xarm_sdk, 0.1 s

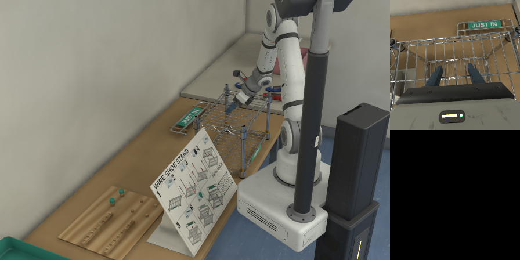R 580 -187 230, 56 25 -79, 41 -91 0, 62. Base. Camera -720 1080 1196, 67 -54 -51, -65 -76 -3
arm.set_servo_cartesian([580.5, -187.5, 230.4, 180.0, -38.2, 24.3])
arm.set_gripper_position(476)
base.move(0.0, 0.0, 0.0)

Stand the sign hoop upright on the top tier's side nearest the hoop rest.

arm.set_servo_cartesian([578.4, -188.3, 232.6, 179.9, -38.2, 24.3])
